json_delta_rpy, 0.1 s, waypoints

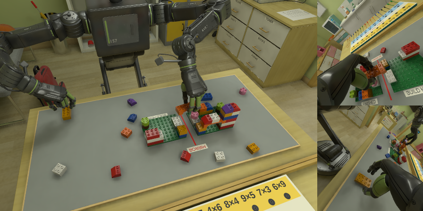R 371 -321 65, -2 -1 -100, 0 100 -1, 48, tips 15 15 124, 24 78 125, 7 78 125, -10 40 66, -22 39 60. L 572 156 124, 1 0 -100, -99 -10 -1, 25, tips 15 -28 124, 24 -68 125, 6 -69 125, -10 -43 56, -22 -42 51. Base. Camera 1051 -123 673, -66 22 -71, 31 95 1

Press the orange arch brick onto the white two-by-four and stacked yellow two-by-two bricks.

{"right": {"position": {"x": -0.4, "y": 0.2, "z": 0.4}, "rotation": {"roll": 0.0, "pitch": -0.1, "yaw": 0.0}, "grip": 0.49, "thumb": {"thumb_x": 0.1, "thumb_y": -0.1, "thumb_z": 0.0}, "index": {"index_x": 0.0, "index_y": 0.2, "index_z": 0.0}, "middle": {"middle_x": -0.5, "middle_y": 0.5, "middle_z": 0.0}, "ring": {"ring_x": 0.0, "ring_y": 0.0, "ring_z": 0.1}, "little": {"little_x": 0.2, "little_y": -0.7, "little_z": 0.0}}, "left": {"position": {"x": 47.2, "y": -82.5, "z": -16.3}, "rotation": {"roll": 0.2, "pitch": -0.4, "yaw": -7.5}, "grip": 0.11, "thumb": {"thumb_x": 4.4, "thumb_y": -36.5, "thumb_z": -16.9}, "index": {"index_x": -2.8, "index_y": 21.3, "index_z": -7.1}, "middle": {"middle_x": -0.8, "middle_y": 18.7, "middle_z": -7.9}, "ring": {"ring_x": -0.3, "ring_y": 0.5, "ring_z": 0.1}, "little": {"little_x": 0.7, "little_y": 0.9, "little_z": 0.8}}, "base": {"forward": 0.0, "left": 0.4, "turn_left": 0.0}}
